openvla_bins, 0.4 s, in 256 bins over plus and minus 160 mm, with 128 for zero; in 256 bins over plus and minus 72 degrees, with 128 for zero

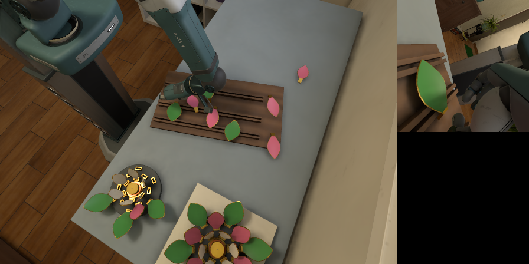R -93 -134 776, -12 0 99, -99 4 -12, 12, tips 17 28 107, 18 66 108, 6 44 74. Base. Camera 710, -4 -39 -92

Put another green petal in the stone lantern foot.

129 135 146 130 126 128 32 128 128 128 128 128 128 128 128 128 128 128 128
